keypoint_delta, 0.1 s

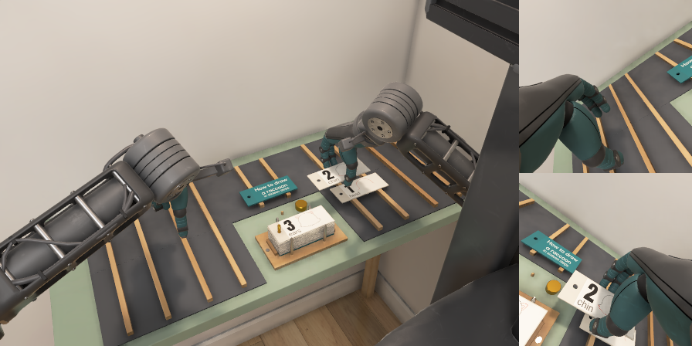R 129 561 678, -1 100 2, -42 -2 91, 48, tips 15 16 125, 24 79 126, 6 78 126, -10 41 63. L -176 521 529, -2 100 2, 42 3 -91, 61, tips 15 -8 124, 24 -84 125, 7 -85 125, -10 -40 66. Base. Camera 1469, -4 63 77, 100 6 0

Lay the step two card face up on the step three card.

R462498456499500504503500495t500502500i500499500m500498500r500500501 L499500500504500496500500504t500501500i500500500m500500500r500500500
